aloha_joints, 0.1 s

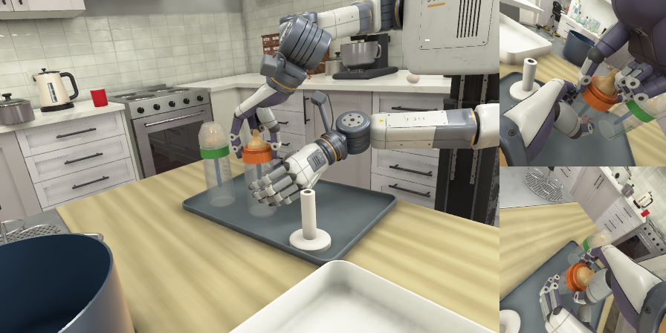R joints 84 8 -90 55 -128 102 -65, 690 -128 140, 1 0 -100, 35 -94 0, 58, tips 11 10 124, 25 83 125, 7 83 125, -10 42 57, -22 42 51. L joints 47 4 -69 71 -18 -45 144, 688 -127 75, 50 -75 -44, -84 -55 -1, 55, tips 14 -13 124, 21 -81 125, 4 -84 126, -13 -81 122, -27 -79 109. Torso joints 696. Camera 1091 370 337, -57 -75 -33, -77 63 -10
[0.812, 0.075, -1.197, 1.235, -0.317, -0.787, 2.510, 0.57, 0.014, -0.013, 0.124, 0.021, -0.081, 0.125, 0.004, -0.084, 0.126, -0.013, -0.081, 0.122, -0.027, -0.079, 0.109, 1.462, 0.148, -1.571, 0.967, -2.236, 1.780, -1.143, 0.61, 0.011, 0.010, 0.124, 0.025, 0.083, 0.125, 0.007, 0.083, 0.125, -0.010, 0.042, 0.057, -0.022, 0.042, 0.051, 0.696]

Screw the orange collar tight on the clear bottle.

[0.810, 0.071, -1.195, 1.232, -0.324, -0.794, 2.515, 0.42, 0.018, -0.045, 0.117, 0.020, -0.063, 0.122, 0.004, -0.073, 0.124, -0.012, -0.077, 0.122, -0.027, -0.079, 0.109, 1.462, 0.145, -1.570, 0.962, -2.235, 1.780, -1.142, 0.68, 0.011, 0.006, 0.124, 0.025, 0.088, 0.125, 0.007, 0.088, 0.125, -0.010, 0.042, 0.057, -0.021, 0.041, 0.052, 0.696]
